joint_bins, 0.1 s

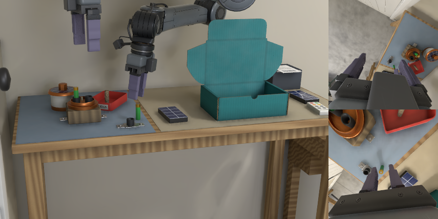R joints -5 9 -18 102 -34 -89 -76, 382 -150 77, 12 -7 -99, -77 -63 -5, 32. L joints 37 -16 -22 68 6 -108 21, 576 -11 265, 0 0 -100, 0 -100 0, 94. Torso joints 772. Base. Camera 928 1044 453, -45 -84 -31, -88 47 1

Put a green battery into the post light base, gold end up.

130 127 125 127 128 124 128 86 128 128 128 128 128 128 128 255 128 128 128 128
